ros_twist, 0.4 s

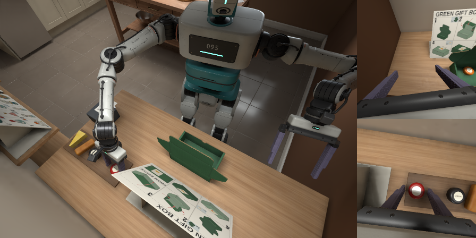R 670 -268 50, 26 -6 -96, -21 -98 0, 76. L 484 385 246, 64 0 -76, 0 -100 0, 128. Base. Camera 791 117 850, -49 -22 -84, -36 93 -3

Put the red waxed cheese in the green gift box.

right_twist: {linear: {x: 0.002, y: -0.002, z: -0.041}, angular: {x: 0.00, y: 0.00, z: 0.00}}
right_gripper: {position: 0.076}
left_twist: {linear: {x: 0.000, y: 0.000, z: 0.000}, angular: {x: 0.00, y: 0.00, z: 0.00}}
left_gripper: {position: 0.128}
cmd_vel: {linear: {x: 0.000, y: 0.000}, angular: {z: 0.000}}
